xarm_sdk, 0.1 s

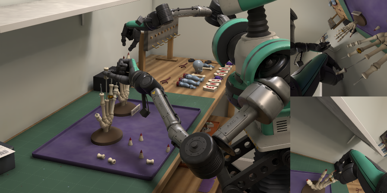R 458 -399 302, 27 -28 -92, 64 -66 39, 11, tips 15 29 124, 15 65 125, 6 44 74, -10 40 66, -21 39 60. L 528 -166 254, 93 -38 4, 38 92 -8, 1, tips 15 -35 124, 16 -56 126, 7 -45 63, -10 -42 56, -22 -41 51. Base. Camera 489 1299 644, -6 -95 -31, -100 5 3
right.set_servo_cartesian([458.3, -398.8, 302.5, 157.0, 0.0, 44.3])
right.set_gripper_position(95)
right.move_thumb(15.2, 28.6, 124.4)
right.move_index(14.9, 65.0, 125.3)
right.move_middle(6.3, 43.8, 74.2)
right.move_ring(-10.1, 40.1, 65.7)
right.move_little(-21.1, 39.0, 59.6)
left.set_servo_cartesian([527.7, -165.7, 253.9, -60.9, 85.0, -83.2])
left.set_gripper_position(5)
left.move_thumb(15.4, -35.0, 124.4)
left.move_index(16.2, -55.9, 126.2)
left.move_middle(6.6, -45.2, 62.5)
left.move_ring(-10.4, -42.2, 56.4)
left.move_little(-21.9, -41.4, 51.2)
base.move(0.0, 0.0, 0.0)

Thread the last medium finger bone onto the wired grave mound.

right.set_servo_cartesian([458.3, -398.7, 302.5, 157.0, 0.0, 44.3])
right.set_gripper_position(93)
right.move_thumb(15.3, 28.2, 124.4)
right.move_index(14.8, 64.8, 125.3)
right.move_middle(6.2, 43.9, 74.4)
right.move_ring(-10.2, 39.9, 65.3)
right.move_little(-20.7, 39.1, 59.6)
left.set_servo_cartesian([527.9, -165.8, 249.6, -60.3, 85.0, -82.5])
left.set_gripper_position(0)
left.move_thumb(15.9, -45.0, 121.5)
left.move_index(17.4, -47.5, 123.5)
left.move_middle(6.5, -45.2, 62.4)
left.move_ring(-10.7, -42.4, 56.2)
left.move_little(-21.3, -41.0, 51.3)
